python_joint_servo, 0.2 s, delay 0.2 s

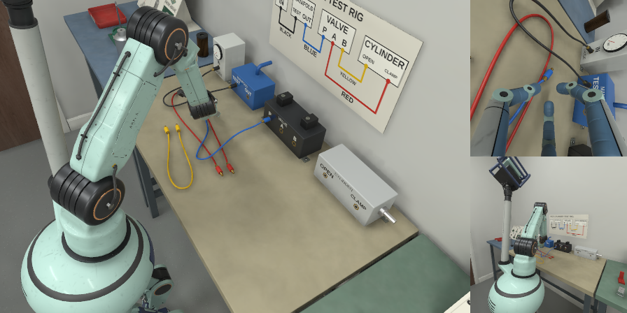R joints -32 33 119 -48 -30 78, 417 406 63, 31 70 -65, 92 -6 38, 30, tips 0 -23 146, 20 12 146, -19 12 146. Torso joints 280. Base. Camera 45 -589 924, 31 61 -73, 90 -43 2
arm.servo_j([-0.565, 0.572, 2.075, -0.845, -0.531, 1.355])
arm.gripper.move(0.030)
arm.move_thumb(0.000, -0.023, 0.146)
arm.move_index(0.020, 0.012, 0.146)
arm.move_middle(-0.019, 0.012, 0.146)
torso.move(0.280)
base.move(0.000, 0.000, 0.000)

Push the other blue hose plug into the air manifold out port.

arm.servo_j([-0.563, 0.580, 2.068, -0.871, -0.533, 1.368])
arm.move_index(0.020, 0.011, 0.146)
arm.move_middle(-0.020, 0.012, 0.146)
